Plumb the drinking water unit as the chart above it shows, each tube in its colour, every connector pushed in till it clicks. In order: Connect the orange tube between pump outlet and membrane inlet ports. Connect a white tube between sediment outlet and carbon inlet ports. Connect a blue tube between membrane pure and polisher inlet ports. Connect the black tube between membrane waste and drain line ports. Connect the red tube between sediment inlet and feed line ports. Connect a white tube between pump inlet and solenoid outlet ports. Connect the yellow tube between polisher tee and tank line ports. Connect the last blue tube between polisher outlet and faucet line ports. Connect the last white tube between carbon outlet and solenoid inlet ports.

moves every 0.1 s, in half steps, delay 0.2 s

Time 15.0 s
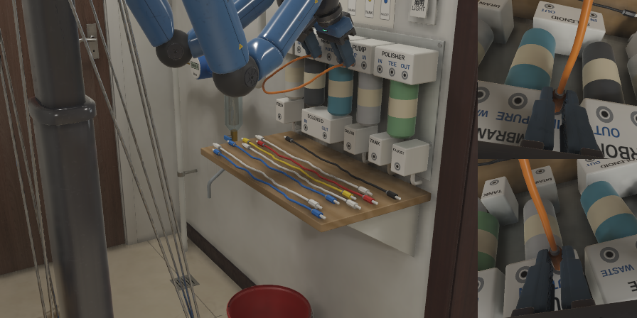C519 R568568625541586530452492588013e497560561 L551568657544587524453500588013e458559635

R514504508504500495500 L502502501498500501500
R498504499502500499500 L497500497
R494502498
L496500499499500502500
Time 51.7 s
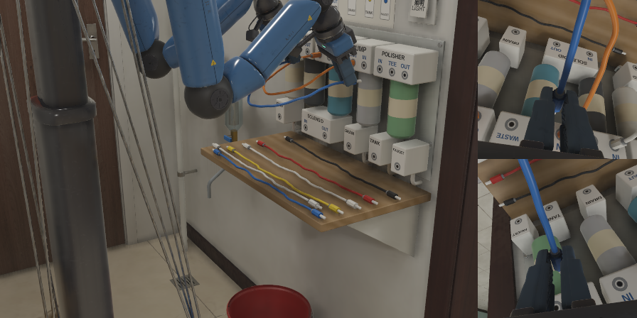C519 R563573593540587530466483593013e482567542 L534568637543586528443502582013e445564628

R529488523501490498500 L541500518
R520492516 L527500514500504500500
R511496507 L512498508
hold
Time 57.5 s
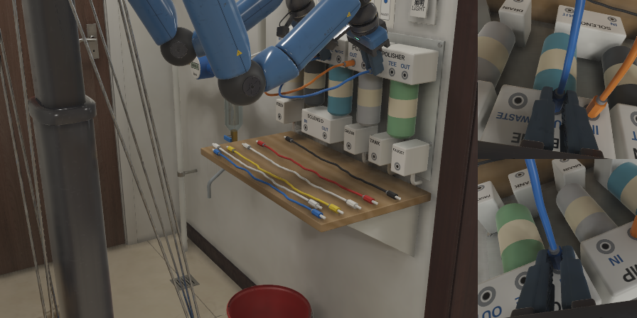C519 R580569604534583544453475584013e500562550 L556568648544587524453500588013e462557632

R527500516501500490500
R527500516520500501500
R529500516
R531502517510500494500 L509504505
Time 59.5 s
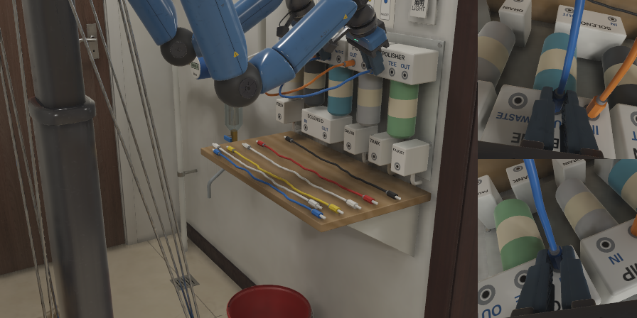C519 R581569604538581545453475584013e497563548 L556568648544587524453500588013e462557632

R520496512499498489500
R522500512520498503500
R522502512528498510500
R522504510526500509500
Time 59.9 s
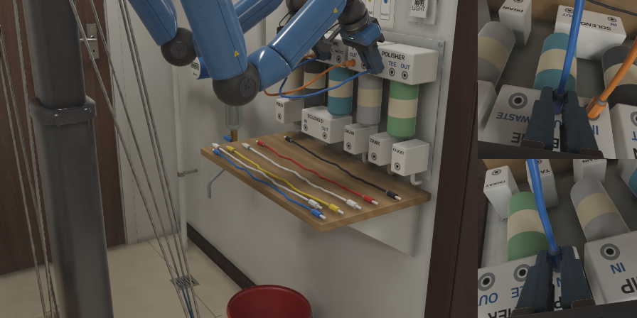C519 R581569604545583534452490587013e497563551 L556568648544587524453500588013e462557632

R523504513509500498500
R523502513489500487500
R523500513476500481500
R523500513476498481500
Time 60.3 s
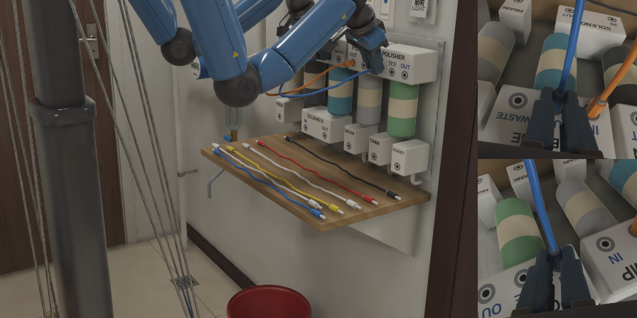C519 R581568604539580545453475585013e497563549 L556568648544587524453500588013e462557632

R523500513496498491500
R525500513516498502500
R527502516518498503500 L509502505
R529502516
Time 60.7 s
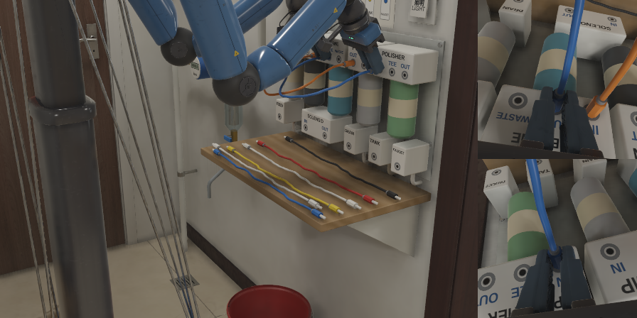C519 R581569604545583533452491588013e497563551 L556568648544587524453500588013e462557632

L509504505501500498500
R527502514
R513502506503500497500 L504502501499500502500
R498500499502498501500 L498500499
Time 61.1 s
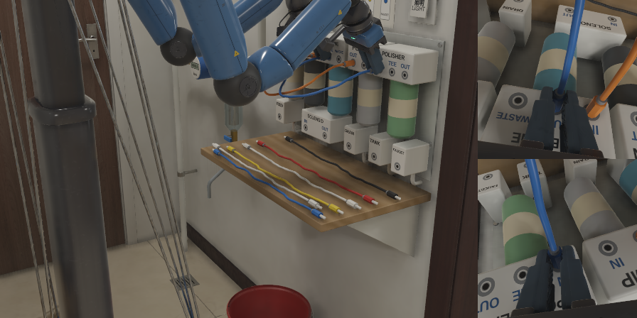C519 R581568604542582539452483586013e498563550 L556568648545586524453500588013e462557632

R494500498 L498498499
L498498499
R496500499
hold
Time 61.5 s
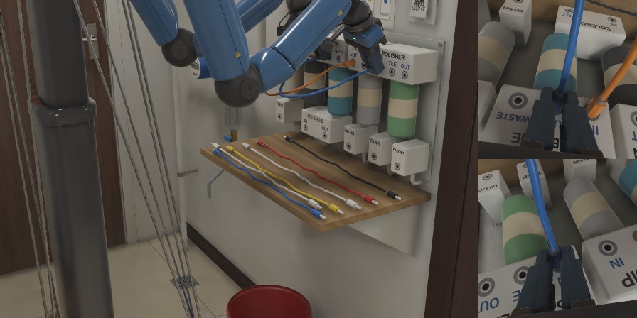C519 R581568604542582539452483586013e496563549 L556568648544587523453500588013e461558632

hold
R498500499499500502500
R500500500499500504510
R500500500499500504507
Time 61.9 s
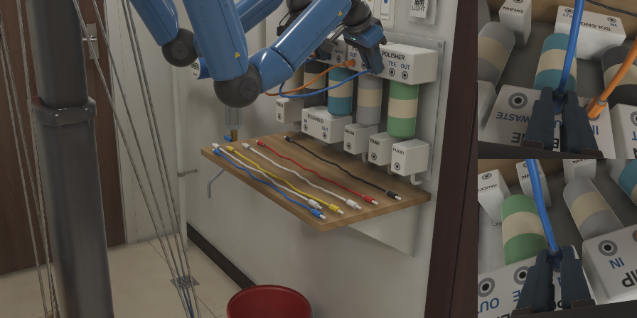C519 R581568604542582540452483586013e496563549 L556568648544587523453500588013e461557632

hold
hold
hold
hold
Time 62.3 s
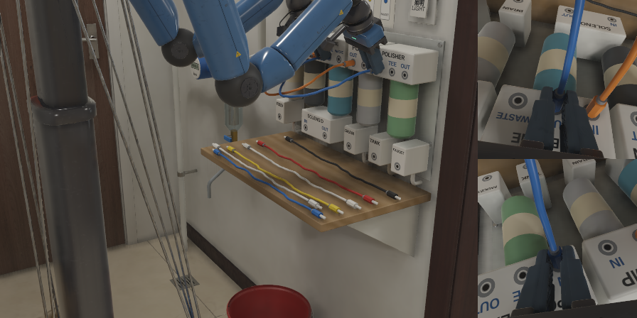C519 R581569604541583539453482586019e497563549 L556568648544587524453500588013e461557632

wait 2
R496498499498500501500
R494498498496500505500
R493498496498500506500
R495498496498500506500
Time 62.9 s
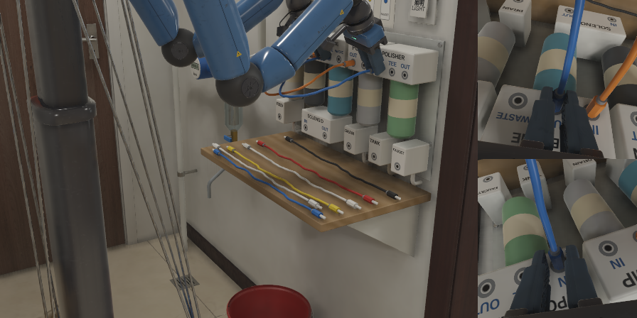C519 R581569604540583538453483586020e497563550 L556568648544587524453500588013e461557632

hold
R498498499
hold
R498498499500500500480
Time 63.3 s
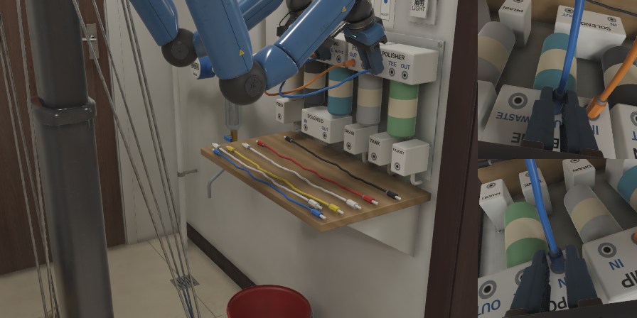C519 R580568603537585537453482587020e499562551 L556568648544587524453500588013e461557632

hold
hold
hold
hold
hold
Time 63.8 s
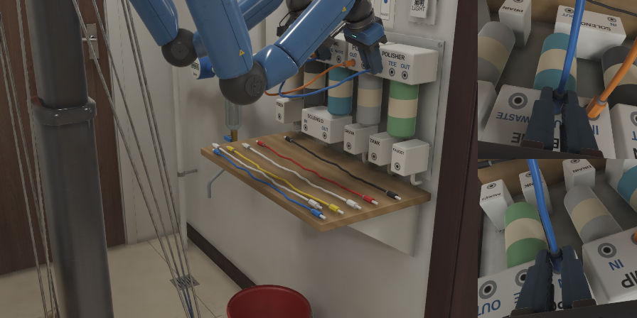C519 R580568603537585537453482587013e499562551 L556568648544587524453500588013e461557632

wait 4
R498498499
hold
hold
R507500504 L502500501
R516504509502500501500 L505502504501502498500
R520506512511500505500 L507502504
R523506513519500507500 L509502505501500498500
R523504513506502500500
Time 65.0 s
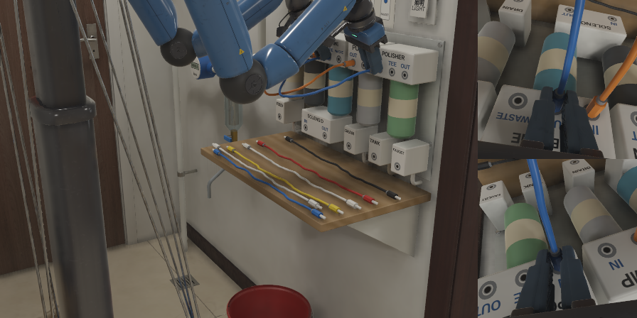C519 R580568603535586538454481586013e500562551 L556568648545586524453500588013e461557632

R522498512487502486500
R522496512477502477500
R521494514481500478500
R523496513501500490500
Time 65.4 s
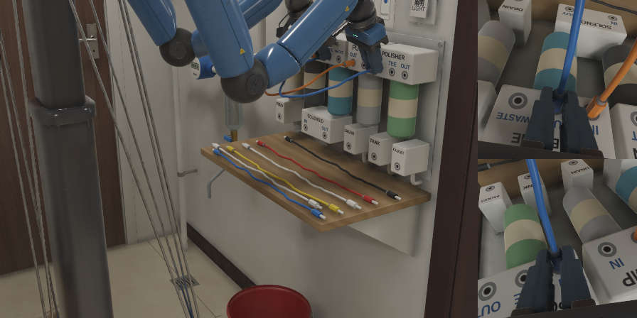C519 R580568603536586536454483587013e501561551 L556568648545586524453500588013e461557632

R523500513520500503500
R523502513528500510500
R523504513526502509500
R525502515509502498500
